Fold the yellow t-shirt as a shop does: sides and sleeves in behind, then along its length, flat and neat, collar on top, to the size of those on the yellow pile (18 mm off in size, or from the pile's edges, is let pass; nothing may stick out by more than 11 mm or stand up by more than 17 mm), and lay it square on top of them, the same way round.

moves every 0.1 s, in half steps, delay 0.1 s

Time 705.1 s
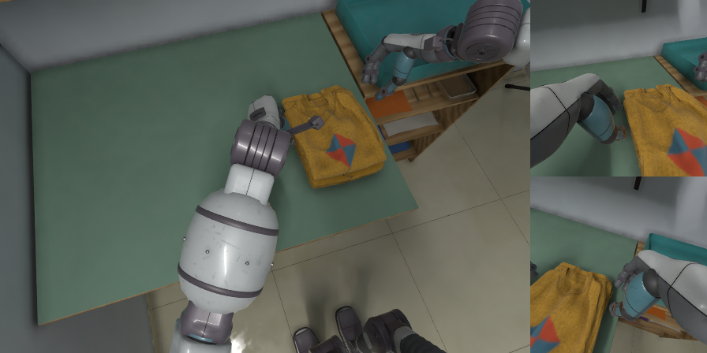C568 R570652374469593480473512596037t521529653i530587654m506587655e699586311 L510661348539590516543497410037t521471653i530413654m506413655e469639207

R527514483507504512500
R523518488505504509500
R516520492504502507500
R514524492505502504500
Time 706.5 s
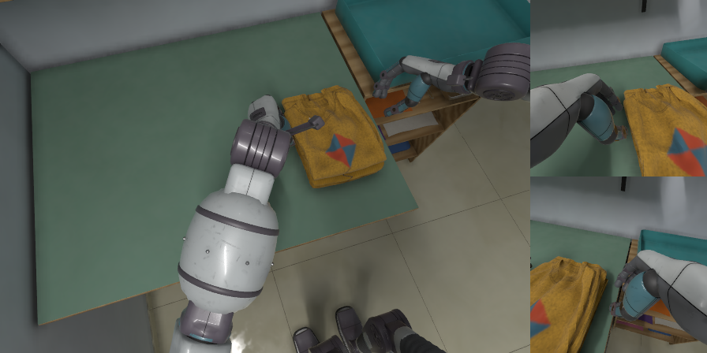C568 R577660370460591488476503597037t521529653i530587654m506587655e707587302 L510661348539591516543497410037t521471653i530413654m506413655e469639207

R492476493503500501500
R488478490502500499500
R485478490504500498500
R484480491504500498500
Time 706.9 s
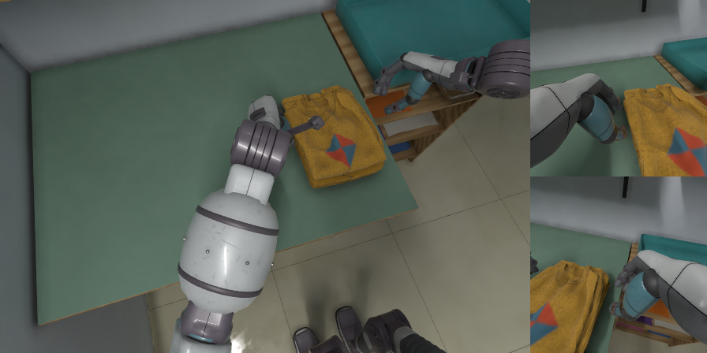C568 R574655368461591489476501597037t521529653i530587654m506587655e707586303 L510661348539591516543497410037t521471653i530413654m506413655e469639207

R481484485504500498500
R472490481504500500500
R465496478506500499500
R457496471505500497500
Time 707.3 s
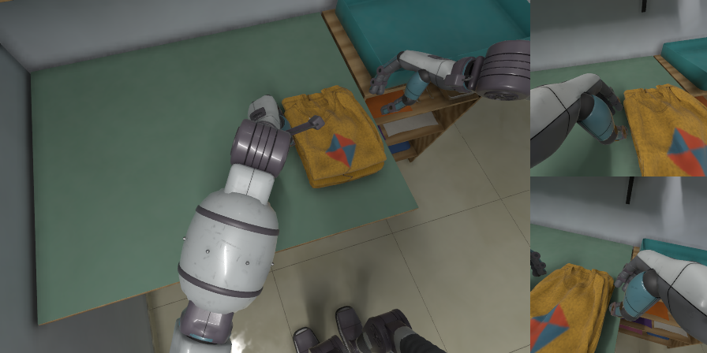C568 R569652365461592493477498597037t521529653i530587654m506587655e704590303 L510661348539591516543497410037t521471653i530413654m506413655e469639207

R450496466505500497500e466534509
R445496461505500497500e462538509
R443496460505500497500e456542507
R443498460506500499500e454544507
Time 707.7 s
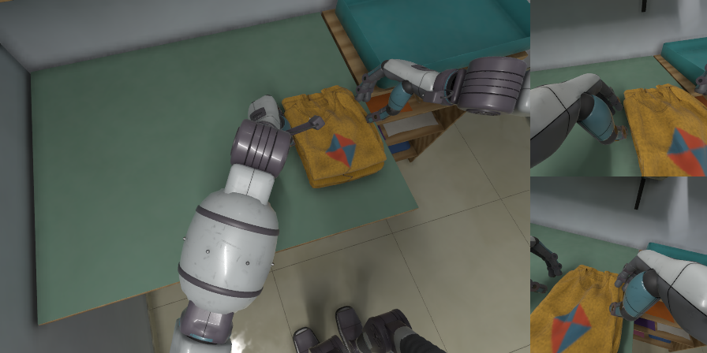C568 R558651357463593496477495597037t521529653i530587654m506587655e696599305 L510661348539591516543497410037t521471653i530413654m506413655e469639207

R446498463506500499500e454540504
R456500469505500497500e458536502
R464496476505500497500e465528503
R476504481504500498500e478520501
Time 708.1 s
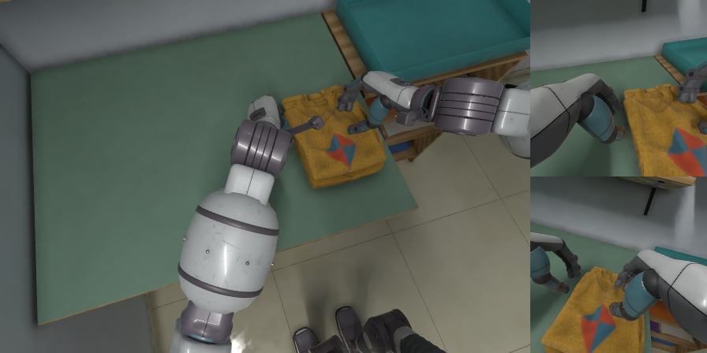C568 R548650351465594501477491597037t521529653i530587654m506587655e687606306 L510661348539591516543498410037t521471653i530413654m506413655e469639207

R485504490
R493506495502500499500
R495514496
R495518496
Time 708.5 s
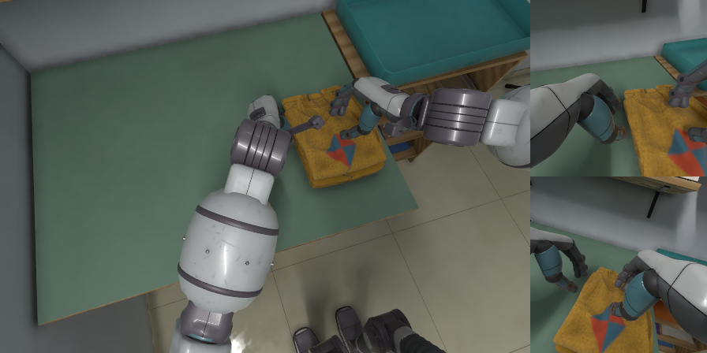C568 R545652348466594502477489597037t521529653i530587654m506587655e684609305 L510661348539591516543497410037t521471653i530413654m506413655e469639207

R496518497
R497520499
R499520498
R499520498
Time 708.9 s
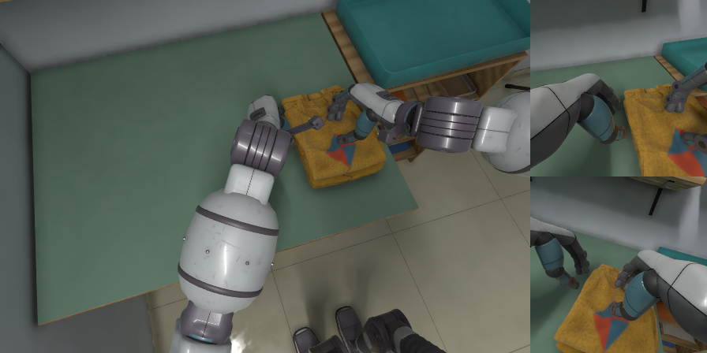C568 R544655348466594502477489597037t521529653i530587654m506587655e684610304 L510661348539591516543497410037t521471653i530413654m506413655e469639207

R499518498
R499516498
R500514500
R500508500
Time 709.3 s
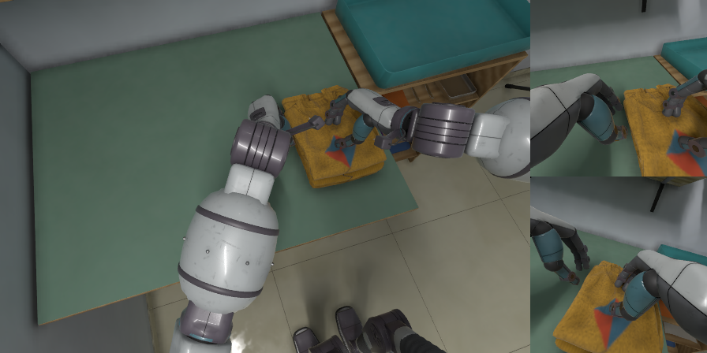C568 R544659347465594502477489597037t521529653i530587654m506587655e684612303 L510661348539591516543497410037t521471653i530413654m506413655e469639207

hold
R500496500
R500490500
R500484500e500490509
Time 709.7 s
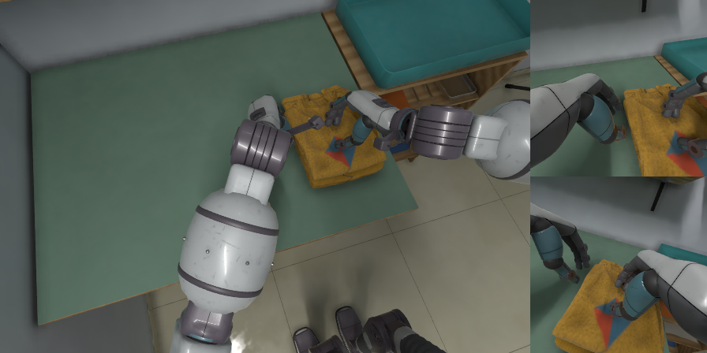C568 R544660347465594502477489597037t521529653i530587654m506587655e684612302 L510661348539591516543497410037t521471653i530413654m506413655e469639207

R500480500
R501478502
R500480500
R501482502
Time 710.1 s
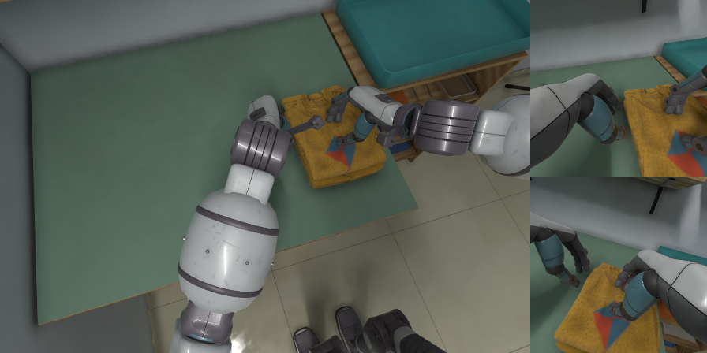C568 R544655347465594502477489597037t521529653i530587654m506587655e684610304 L510661348539591516543497410037t521471653i530413654m506413655e469639207

R504484503
R504488507501492497500
R504492512503482496500
R506494524502474495500
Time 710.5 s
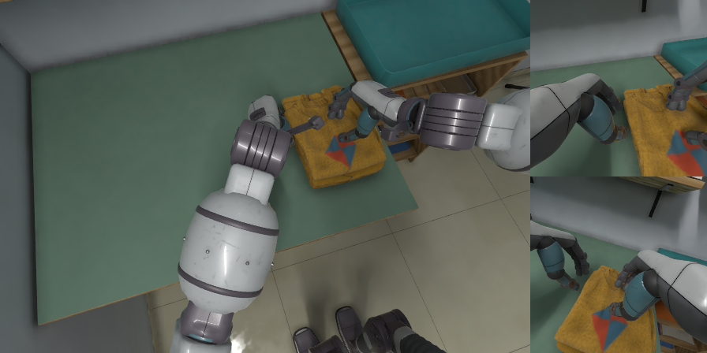C568 R544653348466594502474489596037t521529653i530587654m506587655e685608305 L510661348539591516543497410037t521471653i530413654m506413655e469639207

R509496534501472493500
R513496545501470493500
R515496549501470493500e515442537
R516496548501470493500e513442536
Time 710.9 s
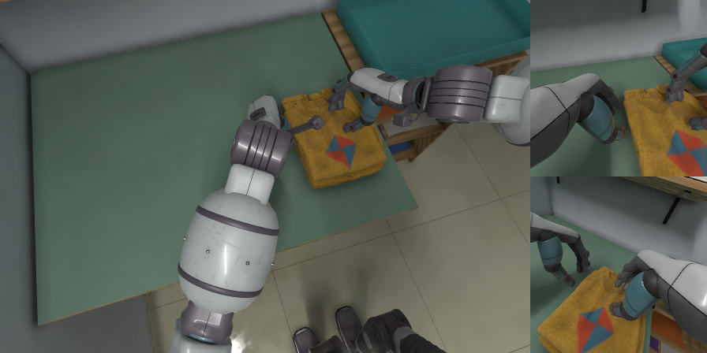C568 R547652356472596496452490587037t521529653i530587654m506587655e689596313 L510661348539591516543497410037t521471653i530413654m506413655e469639207

R516496543502470495500e510448531
R514496535502474495500
R513498525500478496500
R511504517
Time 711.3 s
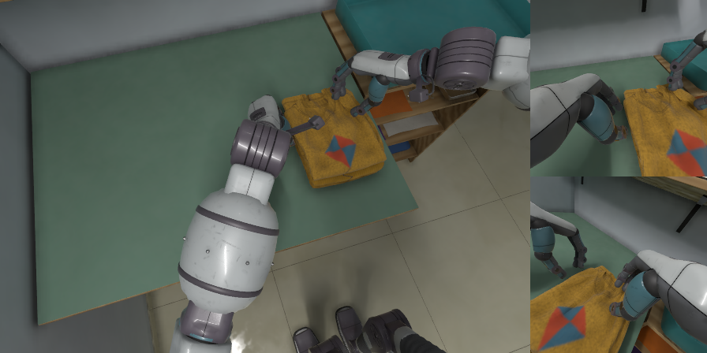C568 R550651364478597492434492575037t521529653i530587654m506587655e690587319 L510661348539591516543497410037t521471653i530413654m506413655e469639207

R511510512500496500500
R511516508
R510518506
R507520505
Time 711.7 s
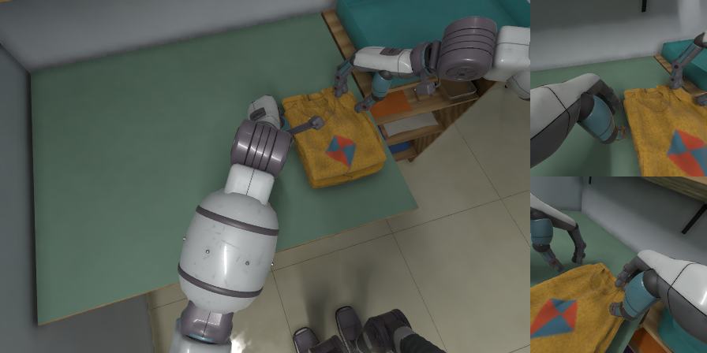C568 R553653366479597491432492573037t521529653i530587654m506587655e691586318 L510661348539591516543497410037t521471653i530413654m506413655e469639207

R505520504
R505520504
R504520503
R503518501
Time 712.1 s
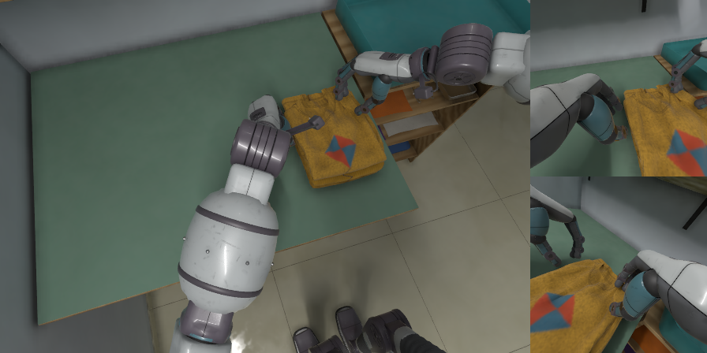C568 R554657367479597491432492573037t521529653i530587654m506587655e691587318 L510661348539591516543497410037t521471653i530413654m506413655e469639207

R503516501
hold
hold
hold
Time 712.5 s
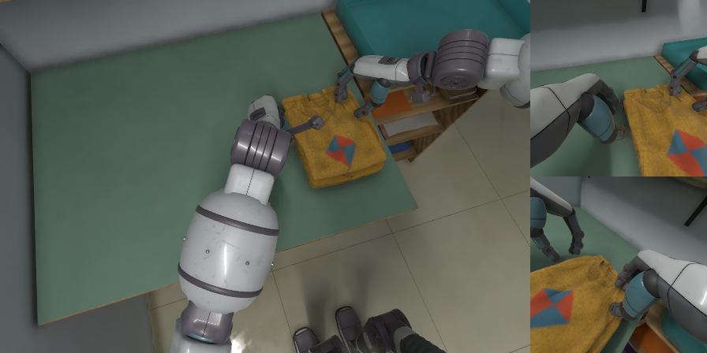C568 R554660368479597491432492573037t521529653i530587654m506587655e691588317 L510661348539591516543497410037t521471653i530413654m506413655e469639207

hold
R500494500
R500486500
R500480500
R502478499
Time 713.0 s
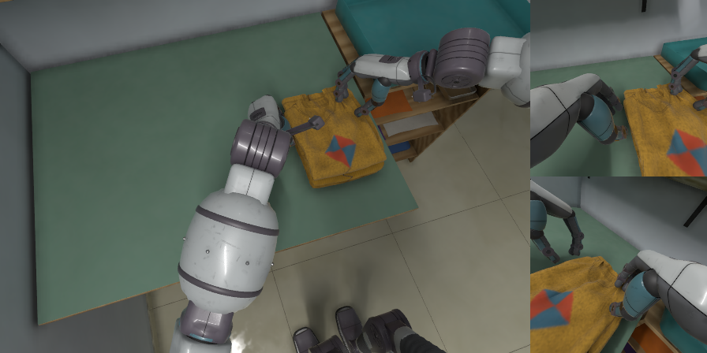C568 R555659368479597491432492573037t521529653i530587654m506587655e691588317 L510661348539591516543497410037t521471653i530413654m506413655e469639207

R503478501
R501480502
R504484503498502501500
R506490503496508502500
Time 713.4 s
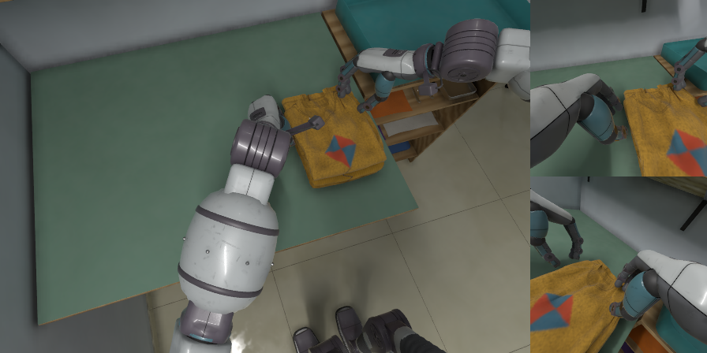C568 R555654368479597491432492573037t521529653i530587654m506587655e692586318 L510661348539591516543497410037t521471653i530413654m506413655e469639207

R518496504493516504500
R530500502490524507500e525496480
R545502503489528508500
R553502506489530508500
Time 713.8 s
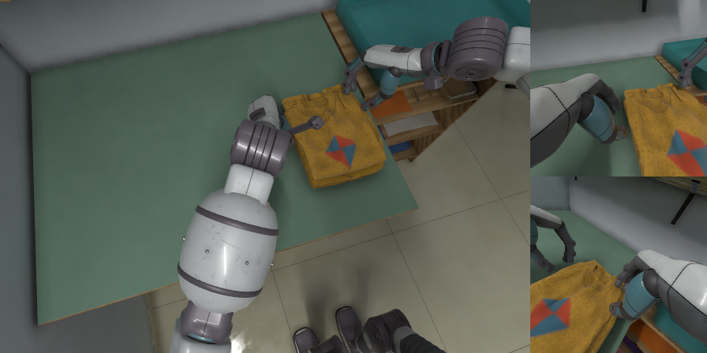C568 R558653368475596489441494580037t521529653i530587654m506587655e695585315 L510661348539591516543497410037t521471653i530413654m506413655e469639207

R557506506489530508500
R551504507489528508500
R541504505489526506500
R533506503491522505500
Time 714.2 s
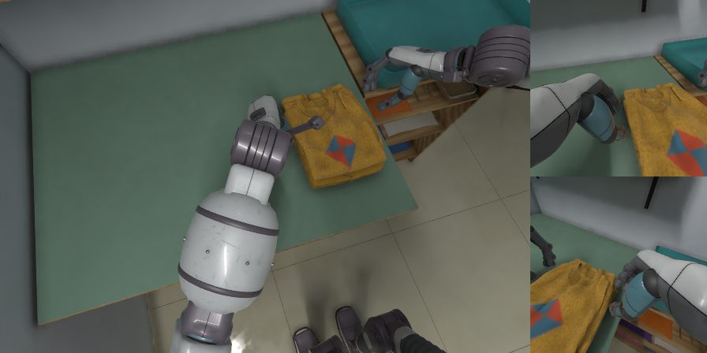C568 R571653369465593487462499593037t521529653i530587654m506587655e705583307 L510661348539591516543497410037t521471653i530413654m506413655e469639207

R522512502495516503500
R516518500496510502500
R513520502496506502500
R510522502498506501500
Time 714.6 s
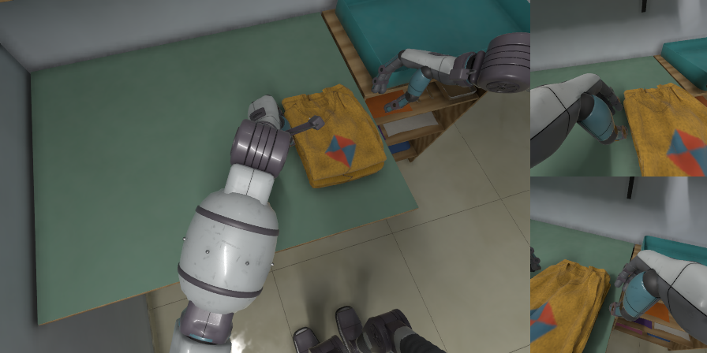C568 R575656370461591487473502596037t521529653i530587654m506587655e707584304 L510661348539591516543497410037t521471653i530413654m506413655e469639207

R507522501498506501500
R504518500498504501500
R503510501
hold
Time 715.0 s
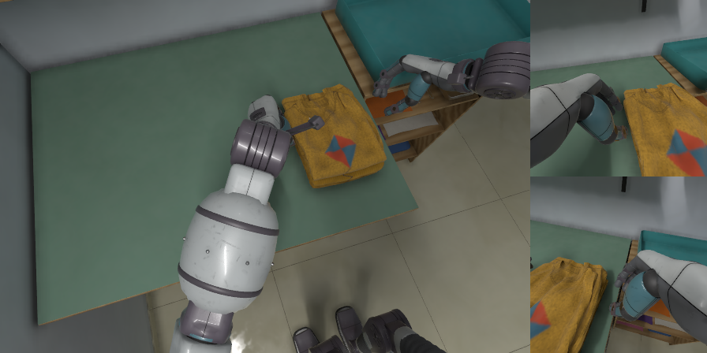C568 R577660370460591487476503597037t521529653i530587654m506587655e707586303 L510661348539591516543497410037t521471653i530413654m506413655e469639207

hold
R497494499502500499500t500502500i500499500m500498500
R495486498503498496500t500506500i500496500m500495500
R493480499503496494500m500495500
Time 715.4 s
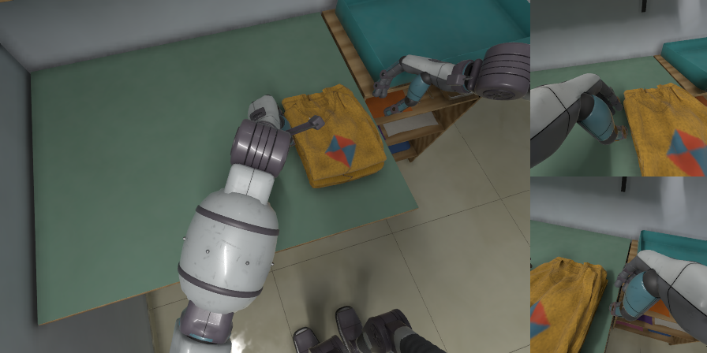C568 R577660370460591488476502597036t521530653i530586654m506586655e707586303 L510661348539591516543497410037t521471653i530413654m506413655e469639207

R491480500503496494500t500505500i500496500m500495500e492490515
R487480500504496491500t500504500i500496500m500495500
R484478500504494491500i500496500
R481480499504494491500i500499500m500499500
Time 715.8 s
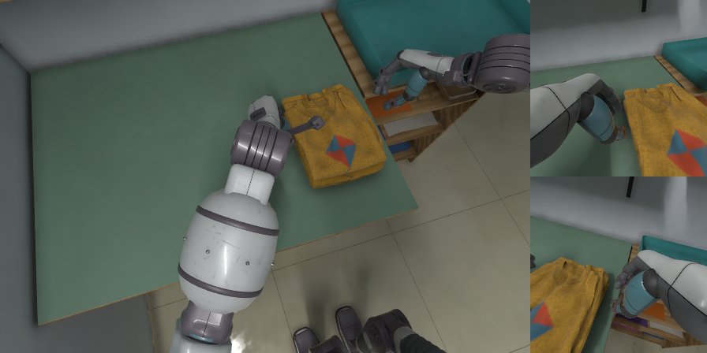C568 R574655370466594490473501596023t521536653i530581654m506579655e706584306 L510661348539591516543497410037t521471653i530413654m506413655e469639207

R481486499506494490500t500507498i500496499m500497499
R477492499507492487500t500499500i500501500m500499500
R470496500508492485500t500503499i500498499m500498499
R463498499509490484500t501506499i500496499m500498499
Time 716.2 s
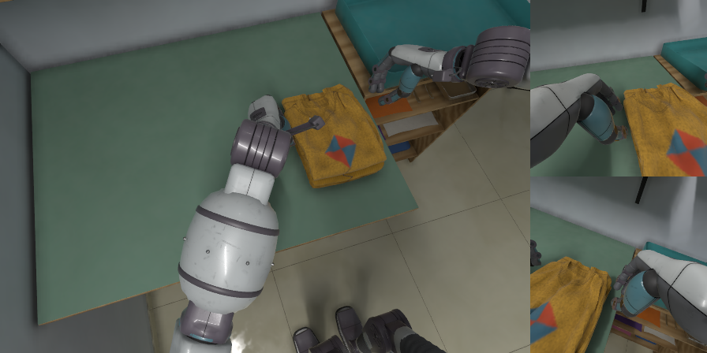C568 R569653370477597493467499594018t521539653i530579654m506577654e699587311 L510661348539591516543497410037t521471653i530413654m506413655e469639207

R456498498511490483500
R453500498510490481500
R453502498510490481500t499493501i500503501m500503501
R456500498511488483500t499492502
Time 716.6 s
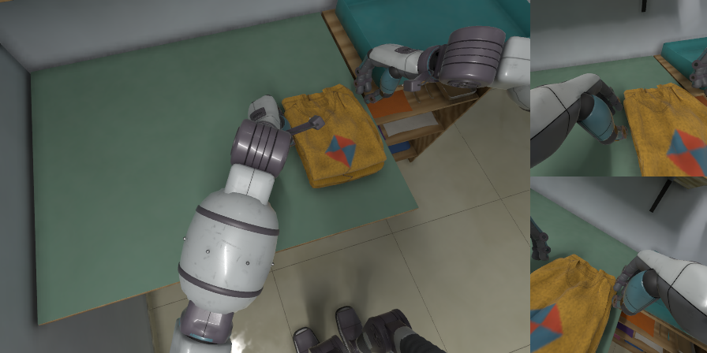C568 R561653370488599498461497592009t523546651i530575653m506575653e691590315 L510661348539591516543497410037t521471653i530413654m506413655e469639207

R460500497511488483500e450508529
R470500498509492484500i500501501
R479502500507494487500
R487508498503494494500
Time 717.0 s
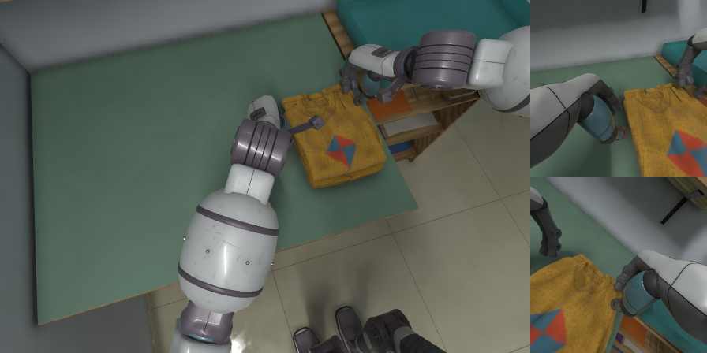C568 R554653370501600505454496589020t521538653i530579655m506578654e681593321 L510661348539591516543497410037t521471653i530413654m506413655e469639207

R493512499
R496516500500500500500
R496520500
R497520499
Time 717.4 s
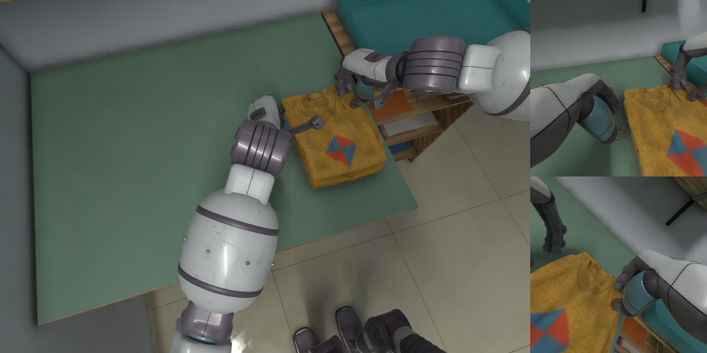C568 R553657370503600506452496588020t521537653i530578655m506578654e677595322 L510661348539591516543497410037t521471653i530413654m506413655e469639207

R497518499
R500516500
R500514500
hold
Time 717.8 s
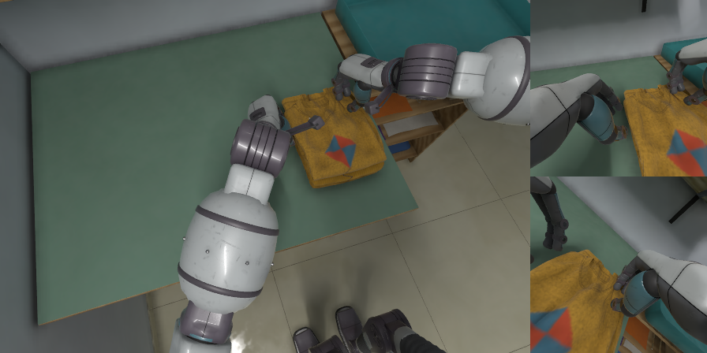C568 R552660370503600506452496588020t521537653i530578655m506578654e677596321 L510661348539591516543497410037t521471653i530413654m506413655e469639207

R500502500
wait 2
R500502500
R500504500
R501506497
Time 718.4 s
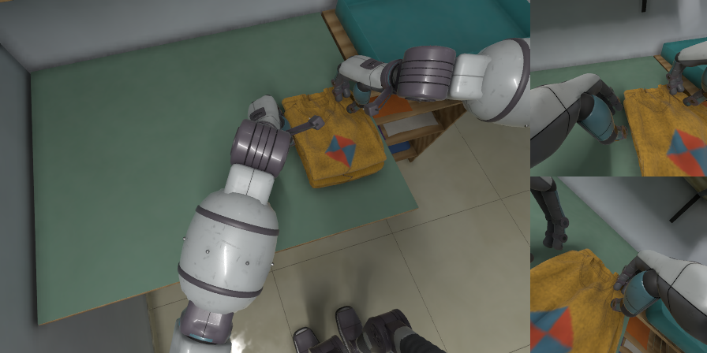C568 R552660370503600506452496588020t521538653i530578655m506578654e677597321 L510661348539591516543497410037t521471653i530413654m506413655e469639207

R501508497
R501508497
hold
R500504500
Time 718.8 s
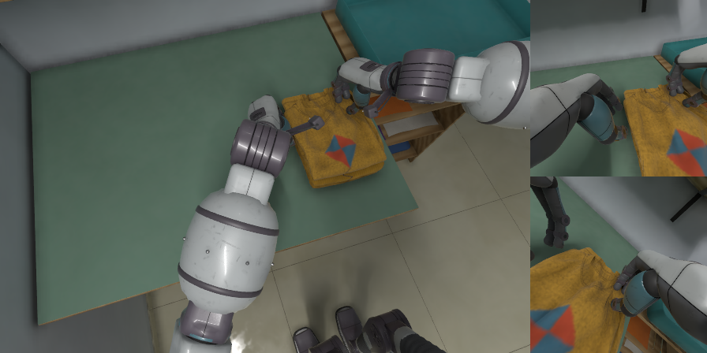C568 R552662369503600506452496588019t521538653i530578655m506578654e677598320 L510661348539591516543497410037t521471653i530413654m506413655e469639207

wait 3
Rt500504500i500496500m500497500
Rt500505500i500494500m500495500
Rt500505500
Rt500506500i500494500m500495500
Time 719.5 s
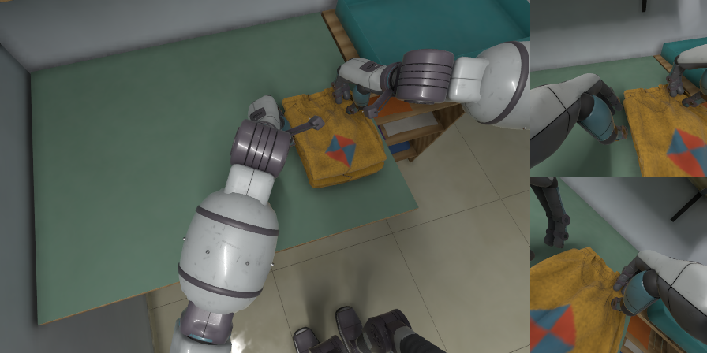C568 R552662369503600506452496588015t521540653i530575655m506576654e677598320 L510661347539591516543497410037t521471653i530413654m506413655e469639207

Rt500506500i500494500m500495500
Rt500506499i500493499m500495500
Rt501507499i500492499m500495500
Rt501507499i500493499m500495500
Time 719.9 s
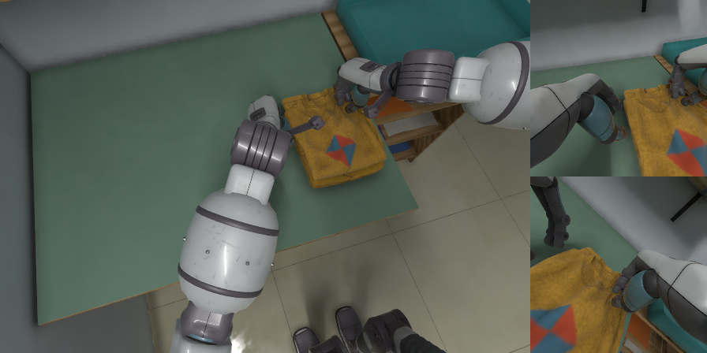C568 R552662369503600506452496588004t521544654i530568655m506570655e677598320 L510661347539591516543497410037t521471653i530413654m506413655e469639207

Ri500494500m500494500
Rt500501499i500495499m500494499
Rt500502499m500496499
Rt501512496i499493497m500496497
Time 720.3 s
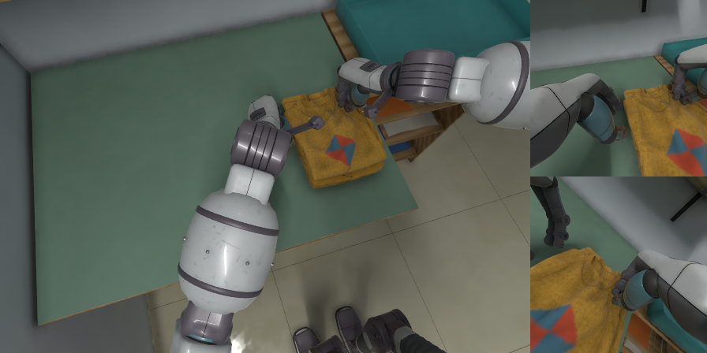C568 R552662369503600506452496588000t521547654i530564655m506565655e677598320 L510661348539591516543497410037t521471653i530413654m506413655e469639207

Rt503522493i499488495m501495497
Rt504528489i499483492m501493496
Rt504525490
hold
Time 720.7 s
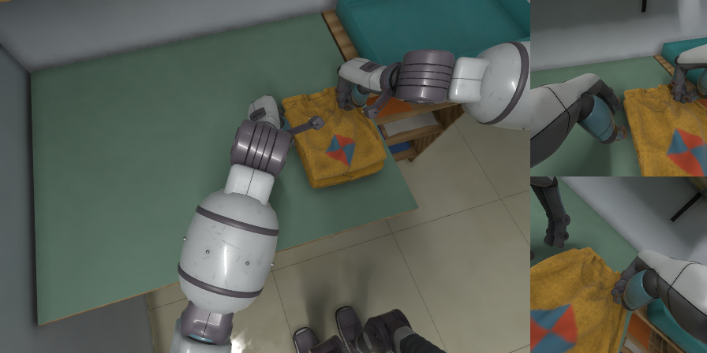C568 R552662369503600506452496588000t520555651i535559653m506561653e677598320 L510661348539591516543497410037t521471653i530413654m506413655e469639207

Ri493491496
hold
Rt504517493i494490495
Ri497486493
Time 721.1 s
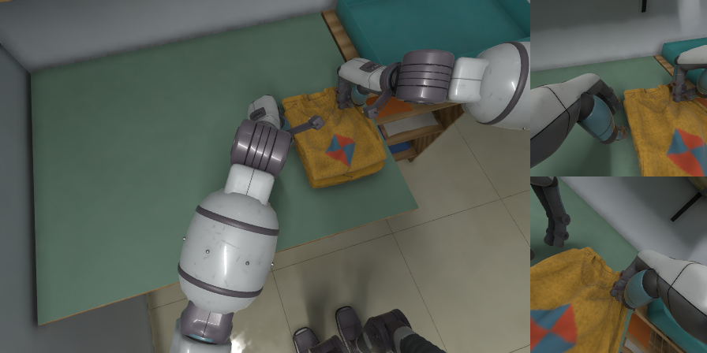C568 R552662369503600506452496588000t519558650i531560654m506563654e677598320 L510661348539591516543497410037t521471653i530413654m506413655e469639207

hold
hold
Ri501484493
hold
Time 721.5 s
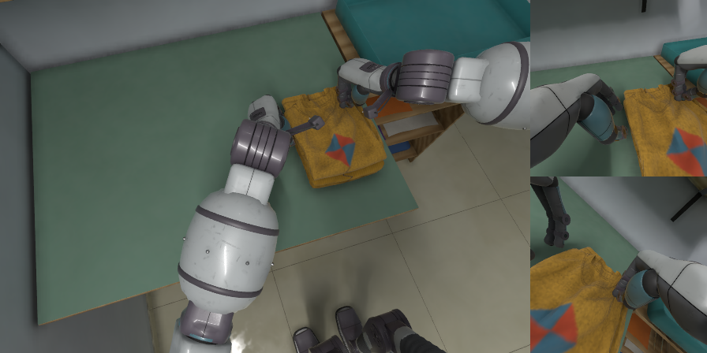C568 R552662369503600506452496588000t517558650i529561654m505565654e677598320 L510661348539591516543497410037t521471653i530413654m506413655e469639207

R500500500
R501498502i497486494
R501494502i496487494
R501492502m501491496
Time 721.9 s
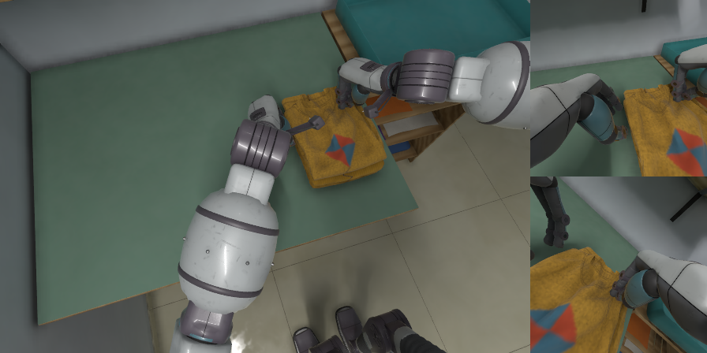C568 R553661370503600506452496588000t519559650i534558653m506564654e677597320 L510661348539591516543497410037t521471653i530413654m506413655e469639207

R502492504
R504492503
R504492503t506516493
R502494504i497486493
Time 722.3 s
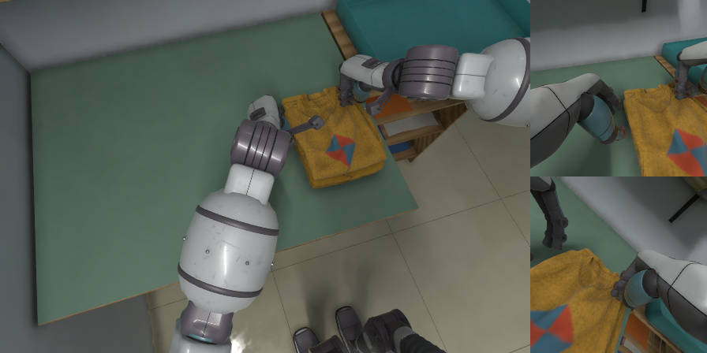C568 R553659370503600506452496588000t518559650i532559654m506564655e678597321 L510661348539591516543497410037t521471653i530413654m506413655e469639207

R501496502
hold
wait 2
R503500501
R504500503
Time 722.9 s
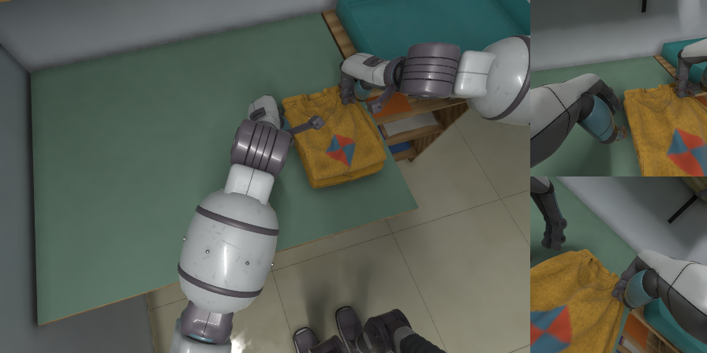C568 R553659370503600506452496588000t517559650i529560654m506565655e678596321 L510661348539591516543497410037t521471653i530413654m506413655e469639207

R506500503
R507500505
R507500505e506490503
R507500505
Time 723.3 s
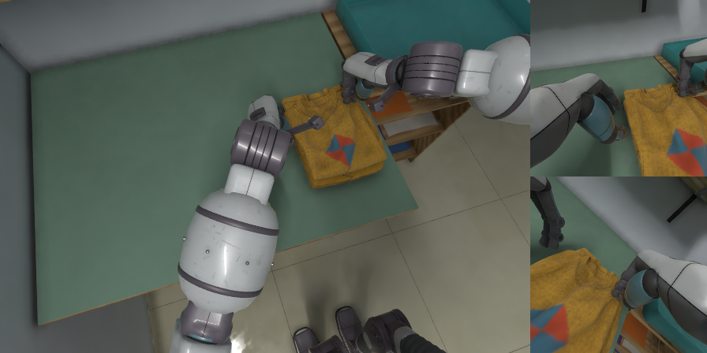C568 R555659371503600506452496588000t517559650i529560654m506565655e679595321 L510661348539591516543497410037t521471653i530413654m506413655e469639207

R509500504
R509502504
R506500503
R505500504
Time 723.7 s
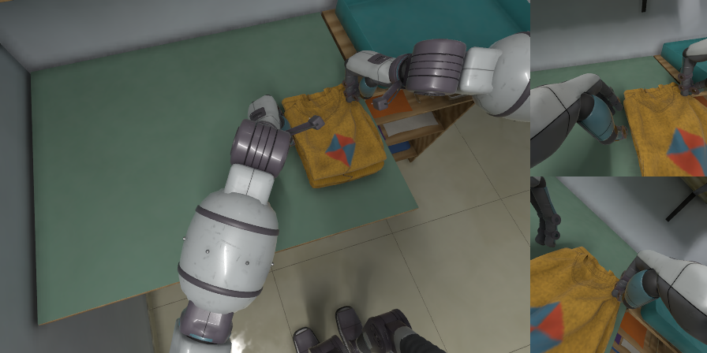C568 R556659372503600506452496588000t517559650i529560654m506565655e680594321 L510661348539591516543497410037t521471653i530413654m506413655e469639207

hold
hold
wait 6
R503500501
R505500504
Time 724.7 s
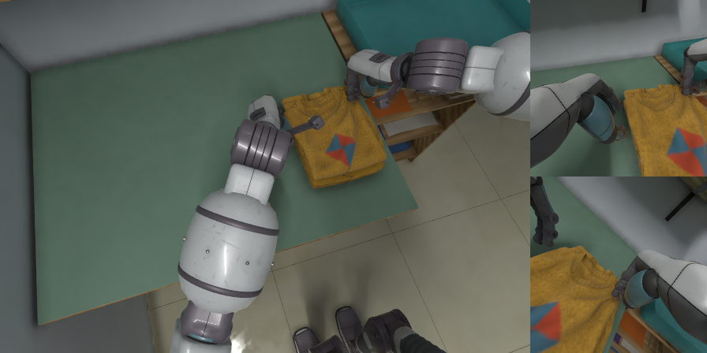C568 R557659373503600506452496588000t517559650i529560654m506565655e681594321 L510661348539591516543497410037t521471653i530413654m506413655e469639207

R506500506
R506500506
R506500506
R505502504
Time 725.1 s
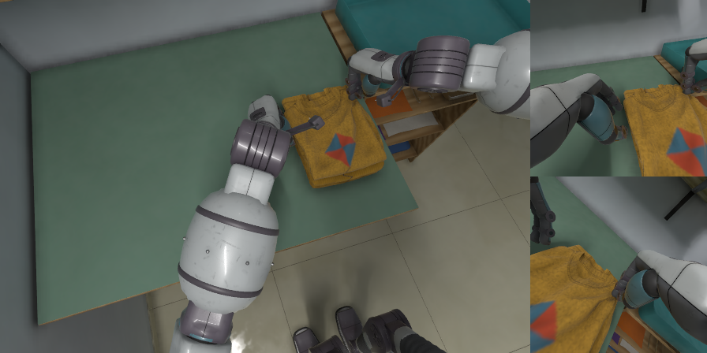C568 R558659374503600506452496588000t517559650i529560654m506565655e681593320 L510661348539591516543497410037t521471653i530413654m506413655e469639207

R503504501
R500506500
R500506500
R499504498
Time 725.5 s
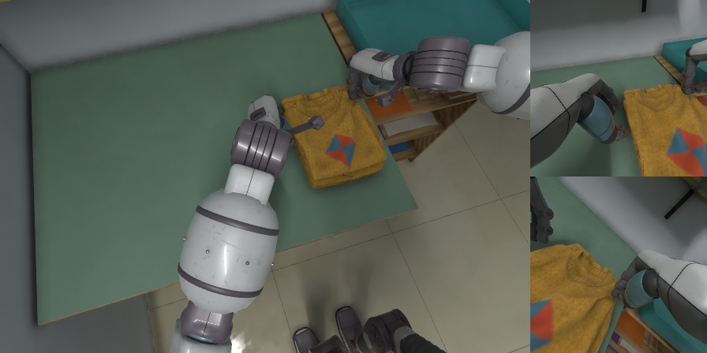C568 R559660374503600506452496588000t517559650i529560654m506565655e682593320 L510661348539591516543497410037t521471653i530413654m506413655e469639207

R499502498
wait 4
Rt507514494i500487494m501492495
Rt506500499i500501499m500500497
Rt505483503i500514501m500510500
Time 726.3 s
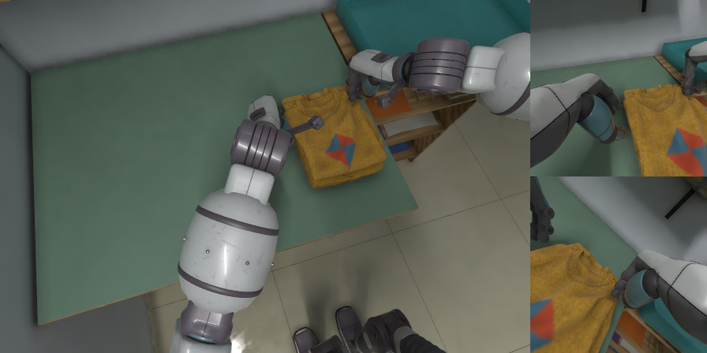C568 R559660374503600506452496588000t517560649i531560654m505566655e682594320 L510661348539591516543497410037t521471653i530413654m506413655e469639207

Rt504478504i499519501
Ri500516502m500508500
Rt502487502i500510501m500508500
hold
